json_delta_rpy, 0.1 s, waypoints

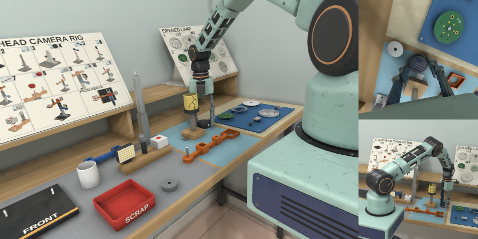R 597 -245 876, -1 1 -100, -75 -66 0, 56. Base. Camera -57 391 1227, 74 -57 -35, -64 -77 -9

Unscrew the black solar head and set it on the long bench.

{"arm": {"position": {"x": -0.5, "y": 0.5, "z": -0.5}, "grip": 0.52}, "base": {"forward": 0.6, "left": 0.9, "turn_left": 0.0}}
